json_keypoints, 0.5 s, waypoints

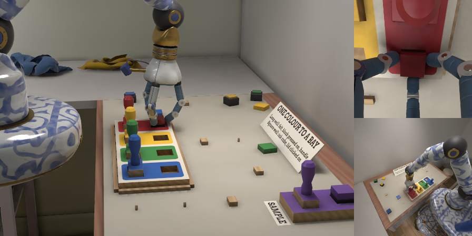R 410 207 57, -11 0 -99, 46 89 -5, 37, tips 0 -29 146, 23 16 146, -20 11 145. Base. Camera 296 -1082 507, 12 94 -33, 99 -12 0
{"arm": {"points": [422.8, 207.3, 176.3, 396.9, 181.6, 58.5, 423.1, 231.9, 55.4], "thumb": [0.0, -29.0, 146.4], "index": [22.6, 15.7, 146.3], "middle": [-19.7, 11.4, 144.9]}, "base": [0.0, 0.0, 0.000]}

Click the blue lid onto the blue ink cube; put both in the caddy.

{"arm": {"points": [422.4, 211.5, 192.1, 394.5, 181.9, 74.5, 424.8, 240.0, 71.0], "thumb": [0.0, -30.6, 146.4], "index": [26.5, 16.0, 146.3], "middle": [-26.7, 15.8, 146.0]}, "base": [0.0, 0.1, 0.000]}
